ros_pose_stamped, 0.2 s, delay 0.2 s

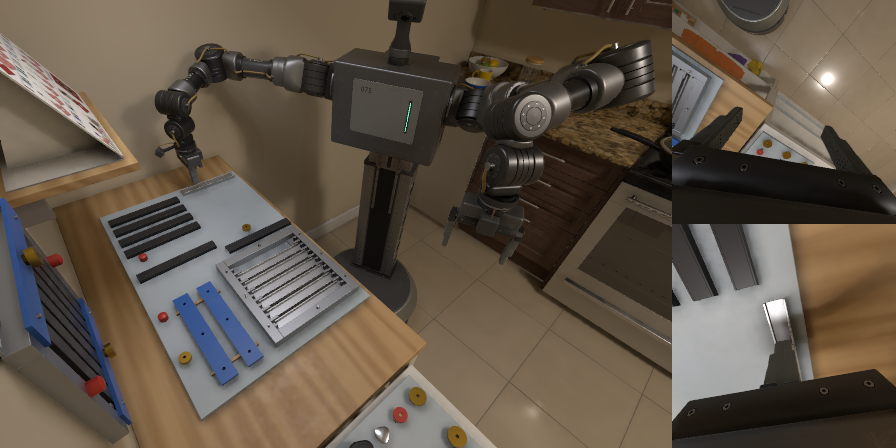R 371 -615 904, 0 0 -100, -42 -91 0, 0. L 518 345 1119, 0 0 -100, 0 100 0, 110. Base. Camera 1106 262 1621, -69 -28 -66, -41 91 4
right_pose: {position: {x: 0.3706, y: -0.6149, z: 0.9041}, orientation: {x: 0.977, y: -0.215, z: -0.001, w: 0.001}}
right_gripper: {position: 0.0000}
left_pose: {position: {x: 0.5175, y: 0.3452, z: 1.1190}, orientation: {x: 0.000, y: -1.000, z: 0.000, w: 0.001}}
left_gripper: {position: 0.1100}
base: {forward: 0.0000, left: 0.0000, turn_left: 0.000}

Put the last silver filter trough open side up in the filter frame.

right_pose: {position: {x: 0.3705, y: -0.6151, z: 0.8908}, orientation: {x: 0.977, y: -0.215, z: -0.001, w: 0.001}}
left_pose: {position: {x: 0.5174, y: 0.3449, z: 1.1192}, orientation: {x: 0.000, y: -1.000, z: 0.000, w: 0.000}}
base: {forward: 0.0002, left: 0.0000, turn_left: 0.000}
